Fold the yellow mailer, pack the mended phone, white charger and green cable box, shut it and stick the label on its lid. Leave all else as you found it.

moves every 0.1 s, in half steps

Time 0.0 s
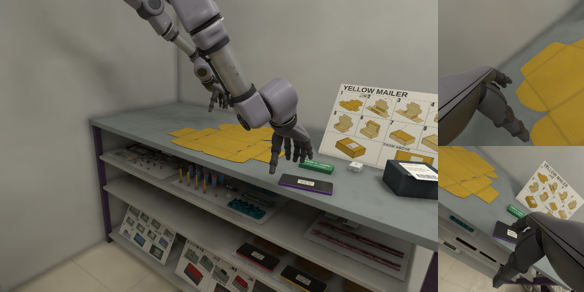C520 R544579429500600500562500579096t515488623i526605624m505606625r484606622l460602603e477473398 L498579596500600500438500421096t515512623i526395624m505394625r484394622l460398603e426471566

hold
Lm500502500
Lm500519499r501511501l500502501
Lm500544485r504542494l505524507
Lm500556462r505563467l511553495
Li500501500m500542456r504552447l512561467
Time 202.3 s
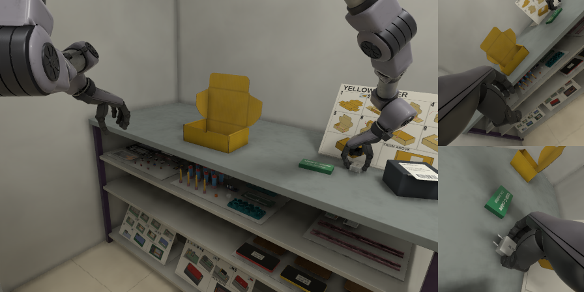C520 R621600478514599504423509564033t515522624i523571625m505569626r489540566l473538559e591495422 L420566458498597524434517427040t515480624i523426625m505425626r487425622l466425609e426512354

Rt501516497i499494499m500492498
Ri499493499m500492497r500500497
Rr500500497l500500498
Rr500500497l500500498
Rr500500497l500500498
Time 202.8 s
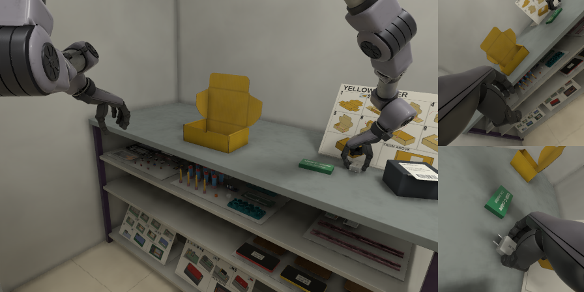C520 R621600478514599504423509564032t515523624i523570625m505569625r489540561l473538556e591495422 L420566458498597524434517427040t515480624i523426625m505425626r487425622l466425609e426512354

R502498501r500500497l500500498
R502490501
R499476502r500501497l500501498
R493446502
R484418506500502500500
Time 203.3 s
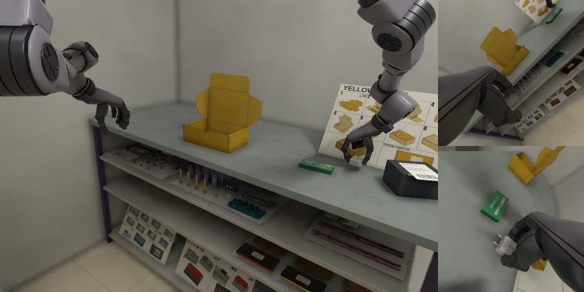C520 R620594479515599504423509564032t515523624i523570625m505569625r488541557l473538553e596491416 L420566458498597524434517427040t515480624i523426625m505425626r487425622l466425609e426512354

R463406512r500501499l500501498
R436412521
R407432528499502502500
R393464532
R384484535
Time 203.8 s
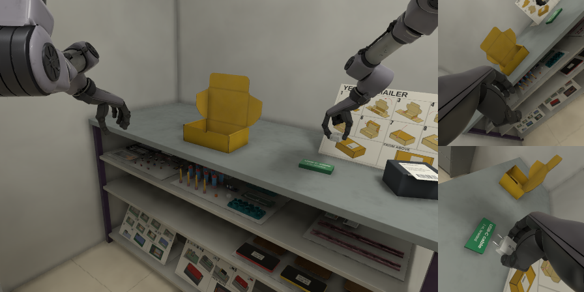C520 R598574485515599503424510565032t515523624i523570625m505569625r488542556l472539551e608471408 L420566458498597524434517427040t515480624i523426625m505425626r487425622l466425609e426512354

R385494538501502502500
R387498540502504501500
R385500540
R385500540
R387500539500502500500
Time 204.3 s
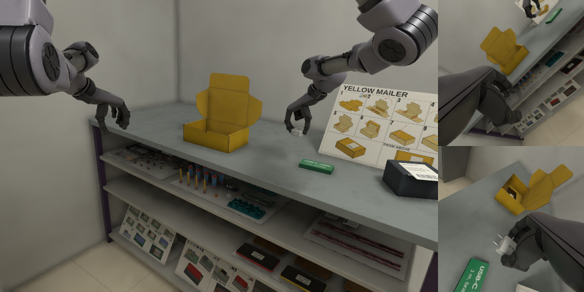C520 R570574494515599503426509566032t515523624i523570625m505569625r488542556l472539551e590496402 L420566458498597524434517427040t515480624i523426625m505425626r487425622l466425609e426512354

R385500540
R383500539500502500500
R385502540500502500500
R388502541500502500500
R389504547500504500500
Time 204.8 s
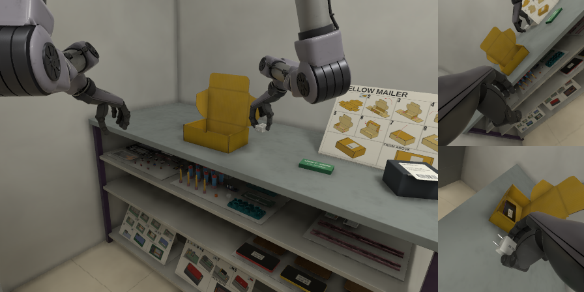C520 R536574505514599503427509568032t515523624i523570625m505569625r488542556l472539551e554519408 L420566458498597524434517427040t515480624i523426625m505425626r487425622l466425609e426512354

R390506556
R400508565
R410510576502502499500
R414510584
R414510584500504500500
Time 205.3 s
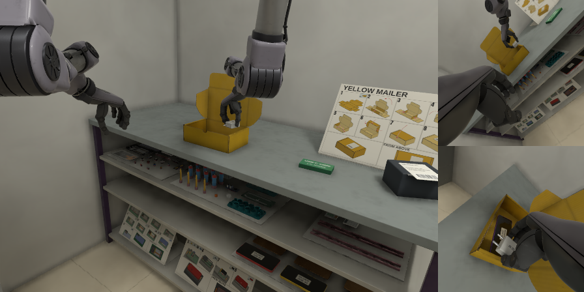C520 R510577524515599503429509570032t515523624i523570625m505569625r488542556l472539551e523522426 L420566458498597524434517427040t515480624i523426625m505425626r487425622l466425609e426512354

R436508563
R471504529
hold
hold
hold
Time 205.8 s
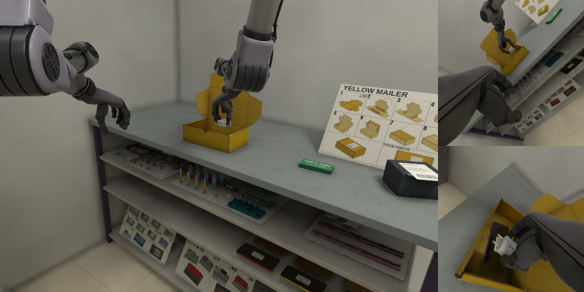C520 R504578530515599502430509571032t515523624i523570625m505569625r488542556l472539551e516520434 L420566458498597524434517427040t515480624i523426625m505425626r487425622l466425609e426512354

hold
R505530510
R507558521
R507570521
R504568514
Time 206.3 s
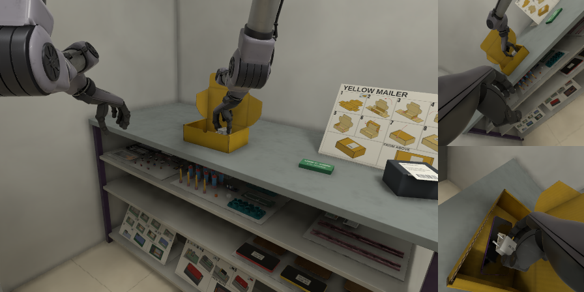C520 R505587533515599502430509570032t515523624i523570625m505569625r488542556l472539551e517518439 L420566458498597524434517427040t515480624i523426625m505425626r487425622l466425609e426512354

R502550507
R501526502
R499514502
R500512500
R500508500
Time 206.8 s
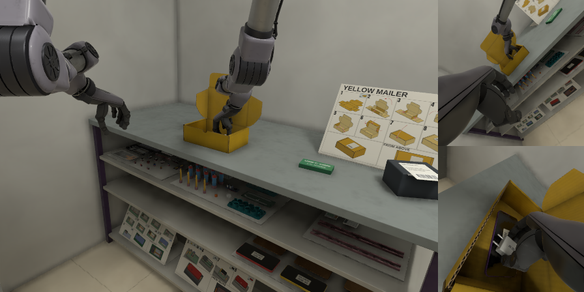C520 R505596534515599502430509571032t515523624i523570625m505569625r488542556l472539551e518517443 L420566458498597524434517427040t515480624i523426625m505425626r487425622l466425609e426512354

hold
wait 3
Rt500511497i500496499m500495498r500501500l500501500
Rt500504500i500499500m500498500
Rt500499500i500501500m500501500r500499500l500499500
Rr500499500l500499500
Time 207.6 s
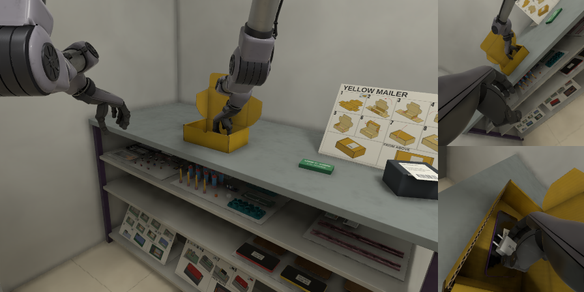C520 R505596534515599502430509571034t515522625i523571625m505570626r488543556l472540551e518517443 L420566458498597524434517427040t515480624i523426625m505425626r487425622l466425609e426512354

Rt500499500i500501500
Ri500501500m500501500
Rt500497500i500503500m500503500
Rt500494500i501506500m500507500r500499503l500499502
Rt500491500i501510500m500510500r500499505l500499505
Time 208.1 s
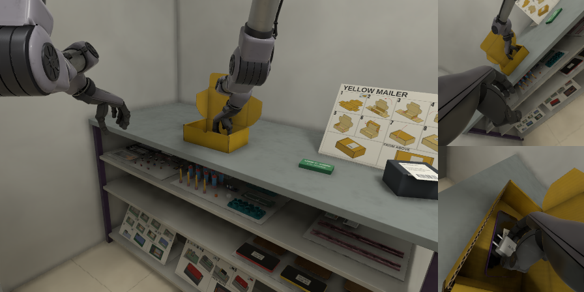C520 R505596534515599502430509571041t515519625i523575625m505574626r488541557l473539552e518517443 L420566458498597524434517427040t515480624i523426625m505425626r487425622l466425609e426512354

Rt500490500i501511500m500511500r500499507l500500506
Rt500489500i501512500m500511500r500499506l500499505
Rt500489500i501511500m500511500r500500504l500499504
Rt500491500i501508500m500509500r500500503
Rl500500501
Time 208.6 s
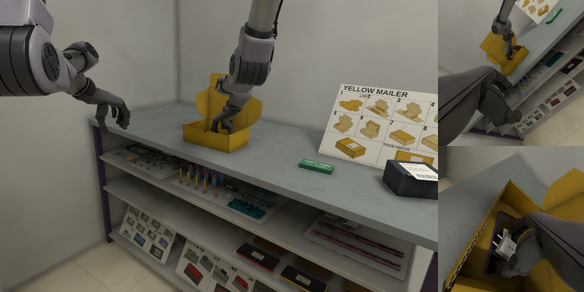C520 R505596534515599502430509571073t515503625i525592625m505591626r489540565l473537559e518517443 L420566458498597524434517427040t515480624i523426625m505425626r487425622l466425609e426512354

Ri500501500
hold
hold
R500498500
R500496500
R500486500
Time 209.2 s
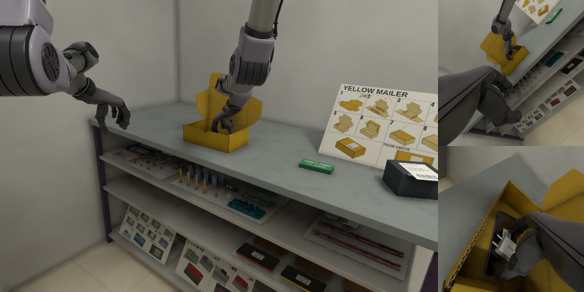C520 R505596534515599502430509571077t515500625i525593625m505593626r489540566l473537559e518517443 L420566458498597524434517427040t515480624i523426625m505425626r487425622l466425609e426512354

R501468498
R498430485
R501402467500502500500
R533418441499516502500
R569454418501532504500
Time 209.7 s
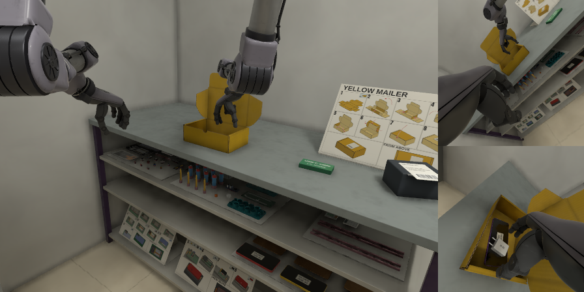C520 R510577525514599502435507576077t515501625i525593625m505593626r489540566l473537559e518521431 L420566458498597524434517427040t515480624i523426625m505425626r487425622l466425609e426512354

R591478405501540504500
R597486409501542504500
R602490421503548505500
R613494426503556505500
R617496433503562505500
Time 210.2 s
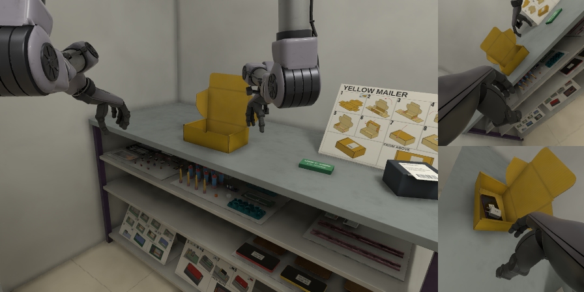C520 R537574504509600499475503597077t515501625i525593625m505593626r489540566l473537559e538522403 L420566458498597524434517427040t515480624i523426625m505425626r487425622l466425609e426512354

R619496440503564505500
R621498441504566507500
R621498441504566507500
R618498442503564505500
R618502442503562505500
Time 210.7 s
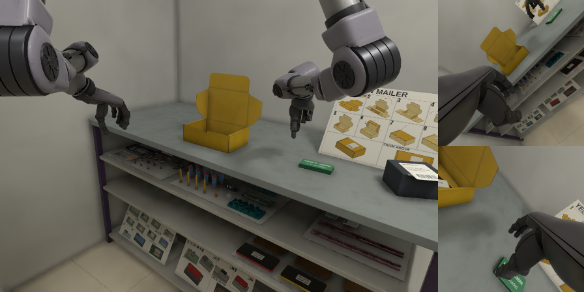C520 R566573490502600499528501596077t515501625i525593625m505593626r489540566l473537559e565511387 L420566458498597524434517427040t515480624i523426625m505425626r487425622l466425609e426512354

R614524443503548503500
R602540450502532501500
R561530469502516501500
R519510491
hold
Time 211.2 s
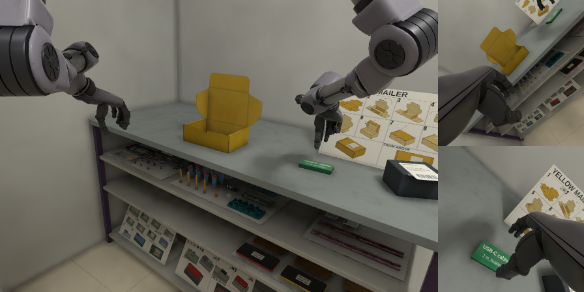C520 R586579480500600501552500585077t515501625i525593625m505593626r489540566l473537559e579500383 L420566458498597524434517427040t515480624i523426625m505425626r487425622l466425609e426512354

R500502500
R500506500
R500532500
R500562500
R500576500
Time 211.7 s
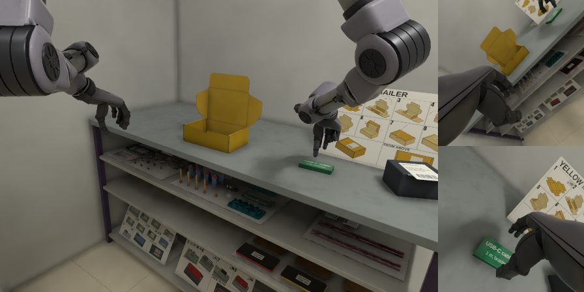C520 R586586480500600500552500585077t515501625i525593625m505593626r489540566l473537559e574504384 L420566458498597524434517427040t515480624i523426625m505425626r487425622l466425609e426512354

R500574500
R500554500
R500530500
R500522500
R500518500
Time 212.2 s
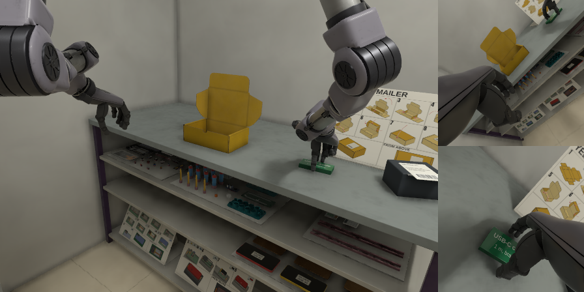C520 R586599480500600500552500586077t515501625i525593625m505593626r489540566l473537559e566511389 L420566458498597524434517427040t515480624i523426625m505425626r487425622l466425609e426512354

R500510500
R500504500
hold
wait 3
Rt500502500i500496500m500497500
Rt500503500i500495500m500495500
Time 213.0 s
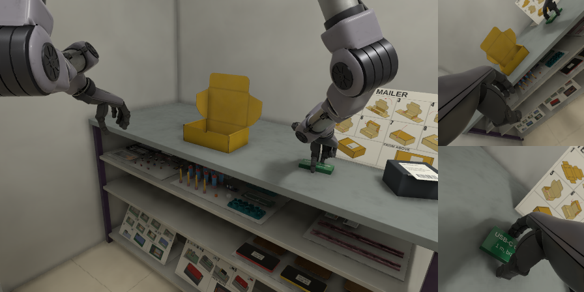C520 R586600480500600500552500585075t515501625i524591625m505592626r489540566l473537559e565511389 L420566458498597524434517427040t515480624i523426625m505425626r487425622l466425609e426512354

Ri500495500
Rt500503500i500495500m500495500
Rt500503500i500495500m500495500
Rt500503500i500495500m500495500
Rt500503500i500495500m500495500
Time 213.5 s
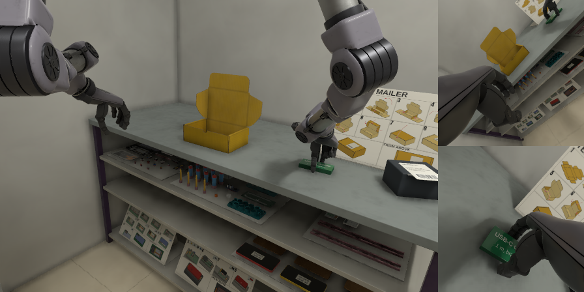C520 R586600480500600500552500585063t515506625i524583625m505584626r489540566l473537559e565511389 L420566458498597524434517427040t515480624i523426625m505425626r487425622l466425609e426512354

Rt500503500i500495500m500495500
Rt500503500i500495500m500495500
Rt500504500i500495500m500495500
Rt500504500i500495500m500494500
Rt500504500i500495500m500494500
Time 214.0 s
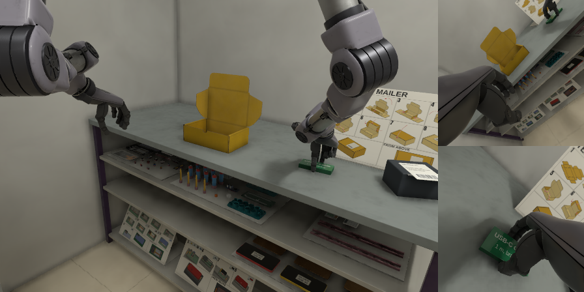C520 R586600480500600500552500585053t515509625i523577625m505577626r489540566l473537559e565511389 L420566458498597524434517427040t515480624i523426625m505425626r487425622l466425609e426512354

Rt500500499i500499500m500499500
Rt500506500i500498500m500498499r500500499
Rt501513499i500496499m500496498r500500497l500500498
Rt501516499i500494499m500494498
Rr500500497l500500497
